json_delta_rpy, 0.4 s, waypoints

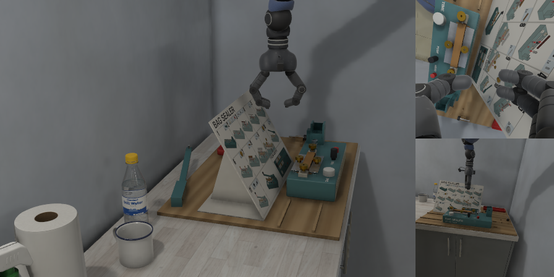R 790 -242 250, 0 0 -100, 88 48 -1, 40, tips 0 -32 159, 15 31 160, -15 31 160. Base. Camera 119 1112 657, 54 -78 -32, -83 -56 -3

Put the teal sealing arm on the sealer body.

{"arm": {"position": {"x": 66.4, "y": 31.7, "z": 62.0}, "rotation": {"roll": -0.1, "pitch": 0.0, "yaw": 0.0}, "thumb": {"thumb_x": 0.0, "thumb_y": -0.4, "thumb_z": 0.9}, "index": {"index_x": 0.0, "index_y": 0.1, "index_z": -0.1}, "middle": {"middle_x": 0.0, "middle_y": 0.0, "middle_z": -0.1}}}
